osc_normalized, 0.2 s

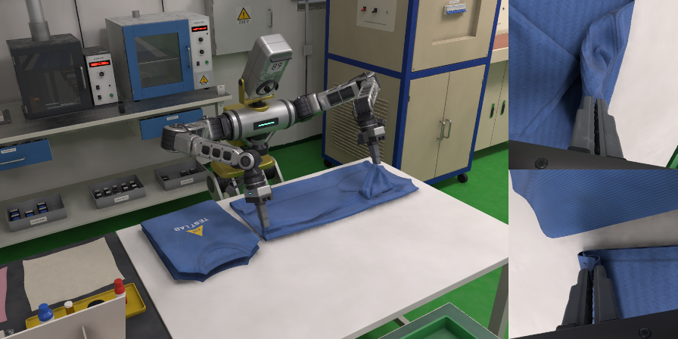R 571 -278 49, 43 0 -90, -90 1 -43, 4. L 520 228 118, 43 0 -90, 90 -1 43, 2. Base. Camera 1686 -907 854, -79 43 -43, 49 87 -3

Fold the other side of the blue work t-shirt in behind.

[-0.025, -0.004, -0.001, -0.004, -0.054, 0.000, 0.93, -0.069, 0.000, -0.028, -0.003, -0.056, 0.001, 0.95, 0.000, 0.000, 0.000]
